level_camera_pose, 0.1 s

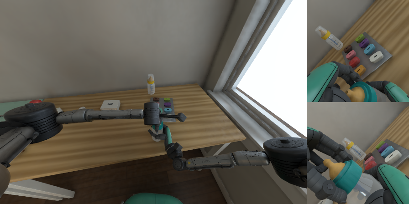R -9 498 329, -88 7 46, 46 -1 89, 25, tips 15 23 123, 21 67 124, 4 58 125, -13 64 121, -28 79 109. L 19 443 319, 0 100 0, -12 0 -99, 55, tips 16 -8 125, 24 -77 126, 6 -77 126, -10 -40 66, -22 -39 59. Base. Head 4 38. Camera 573, 0 67 74, 100 1 0
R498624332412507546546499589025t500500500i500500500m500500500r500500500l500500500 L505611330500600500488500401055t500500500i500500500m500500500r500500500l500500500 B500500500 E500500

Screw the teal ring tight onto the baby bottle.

R498624332411508546546499589010t502527493i500487497m500493497r501494498 L505611330499600500451499413037t502464493i498515497m500514495r500500497l501500498
